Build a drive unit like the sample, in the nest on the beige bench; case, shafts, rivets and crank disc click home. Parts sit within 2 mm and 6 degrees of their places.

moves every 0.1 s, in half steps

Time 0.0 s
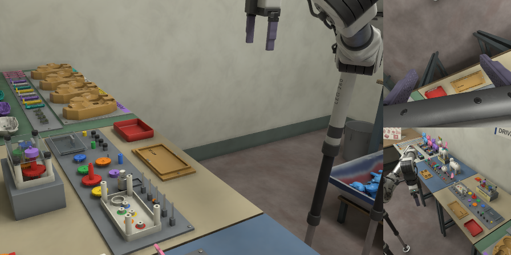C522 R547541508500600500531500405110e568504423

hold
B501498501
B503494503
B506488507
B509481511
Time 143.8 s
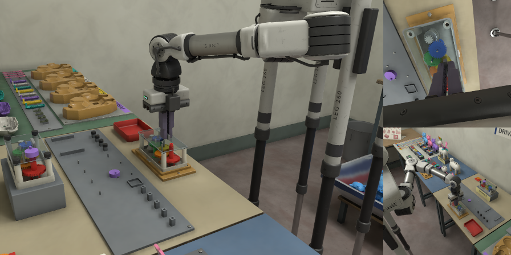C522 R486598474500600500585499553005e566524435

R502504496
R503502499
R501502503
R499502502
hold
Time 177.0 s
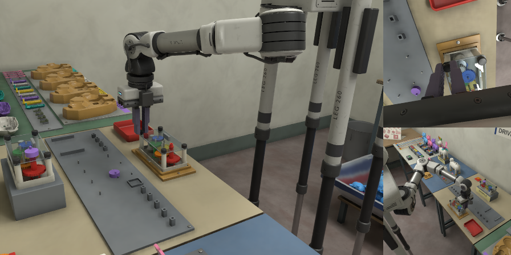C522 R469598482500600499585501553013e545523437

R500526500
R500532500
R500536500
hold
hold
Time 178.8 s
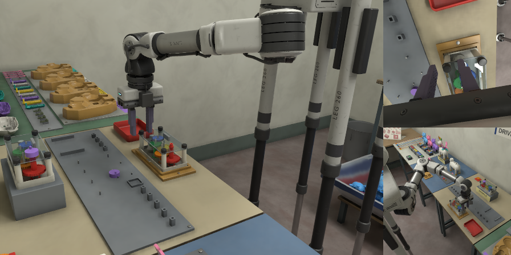C522 R469599482500600499585500553037e545524437

R500492500
R501480498
R495468484
R483462458500496500500
R470476429500494500500
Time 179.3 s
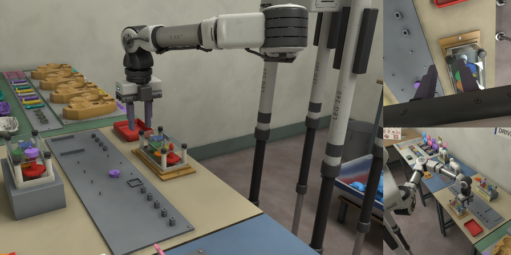C522 R468593478500600499585501553037e547521437

R463508408500492500500
R460538400500492500500
R461554403500494500500
R468556417500494500500
R473552433
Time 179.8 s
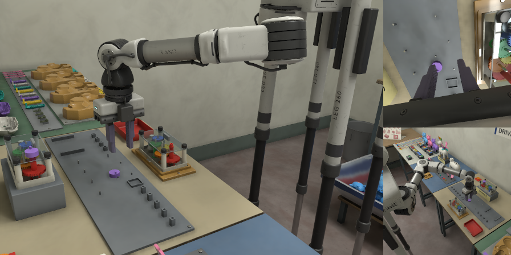C522 R459601456501600500581499558037e546528436

R480542454499496502500
R488532474
R496520489
hold
hold
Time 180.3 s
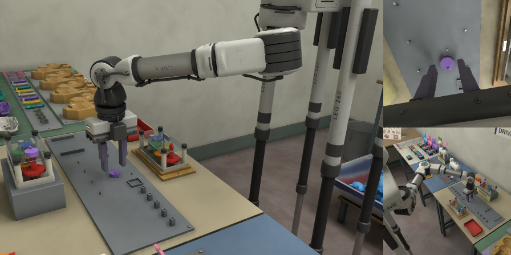C522 R457608449501600499580500560037e544532436

hold
R500512500
R500524500
R500528500
R500520500
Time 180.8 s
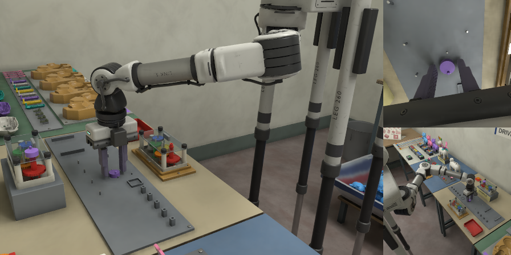C522 R457612449500600499580500560037e544534436

R500510500
hold
hold
hold
R500500500500500500464
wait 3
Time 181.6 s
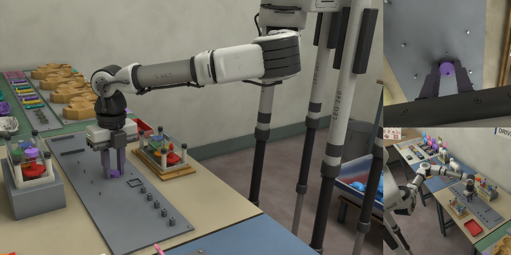C522 R457613449500600499580500560025e544535436

hold
hold
R500494500
R500482500
R504458502500492500500
R509434504501478498500
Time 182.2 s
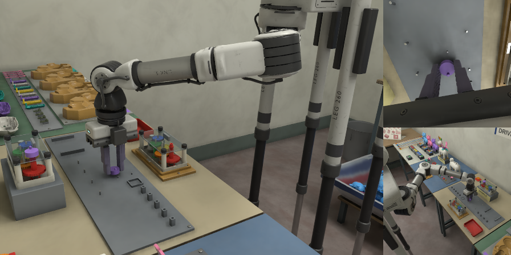C522 R457609449500600499579500561025e544533436

R517426506501460498500
R522436509500442500500
R526454511500432500500
R529468510500428500500
R529476510501426498500
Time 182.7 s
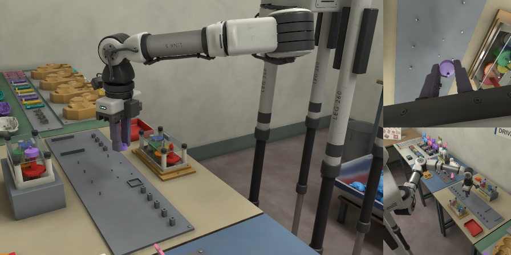C522 R462595451501600499542500591025e550522436

R529482510501426498500
R528484512500426500500e524480501
R528488512500428500500
R528490512500428500500
R529494510501426498500
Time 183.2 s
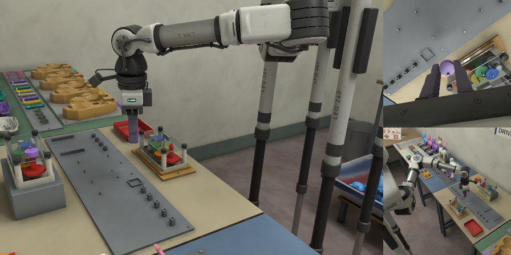C522 R469591454501600499480501598025e556517437

R529496510501426498500
R529498510500426500500e522482504
R528498512500428500500e527508495
R528498512500428500500e527512495
R527500509500426500500e525500499
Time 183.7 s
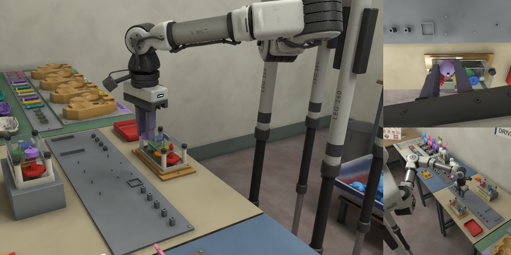C522 R476590457501600500426501567025e562515437

R527502509500426500500
R528502512500426500500e525498499
R529504510500428500500e527514495
R529506510500428500500e526510497
R529508510501426498500e523494503
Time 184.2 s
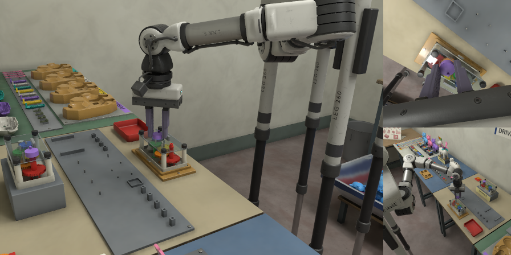C522 R483591459500600500400501510025e569515437

R528506512501426498500
R527508509501430498500e522502500
R524508510500438500500e523522494
R519510507500448500500e521518495
R515510505500462500500e512506499
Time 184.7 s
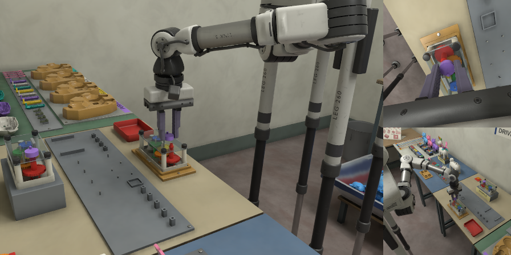C522 R489593462501600500411501455025e574516437

R508512502498478499500
R504510502500490500500
hold
R500502500
hold
hold
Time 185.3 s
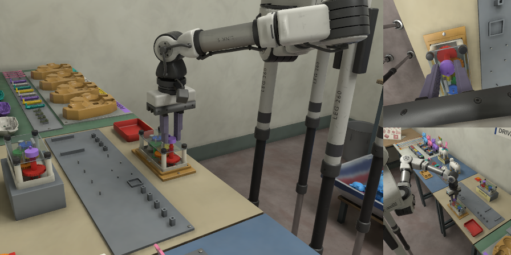C522 R490595462501600500416501446025e574516437

R500502500500498500500
R500506500
R500510500
R500512500
R500512500
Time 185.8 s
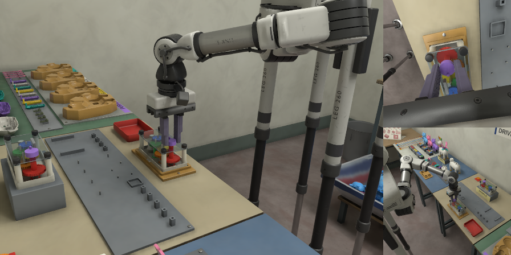C522 R490597462501600500416501445025e574517437

R500512500
R500512500
R500516500
R500522500500500500500
R500530500
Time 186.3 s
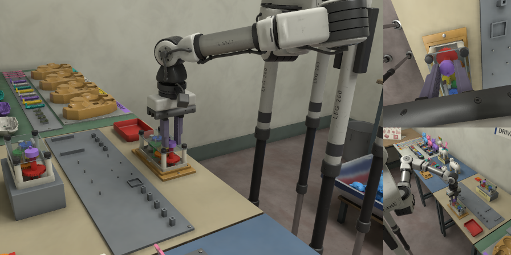C522 R490598462500600499416500445025e574517437

R500536500
R500540500
R500538500
hold
R500524500
R500512500
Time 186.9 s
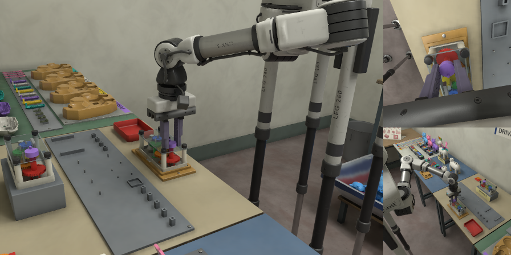C522 R490599462500600499416500445025e574518436

R500504500
R500498500
R500496500
hold
hold
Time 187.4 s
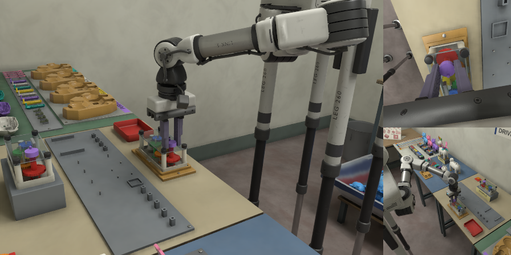C522 R490598462501600500416500445025e574517437

hold
R499500502500500500510
R499500502500500500508
hold
R500500500
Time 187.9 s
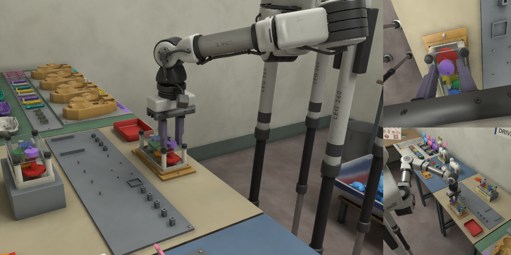C522 R490598462501600500416501445033e574517437

hold
R500492500
R500480500
R502458501
R506440501
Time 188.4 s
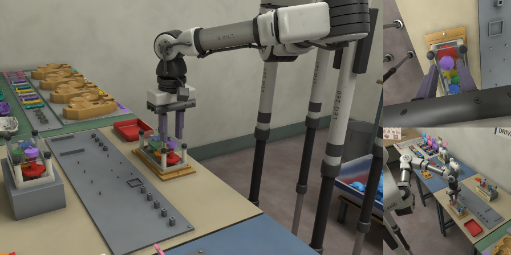C522 R491592462501600500416500445033e575515437

R516424508
R530416517e536480513
R538418523e541502507
R539428524500500500500e541504507
R536442522e535490511
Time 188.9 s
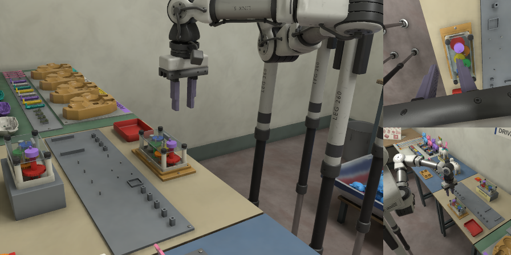C522 R498573467500600499417500445033e583511440

R530456520
R522470513
R514484507
R507492504
hold
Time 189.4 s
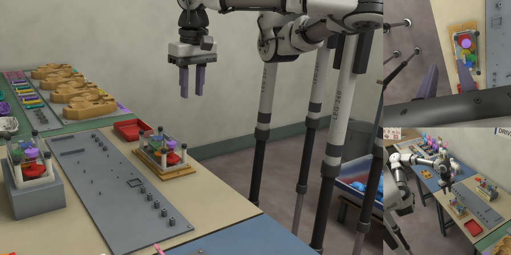C522 R502567469500600500417500445033e588508443

hold
hold
hold
hold
hold
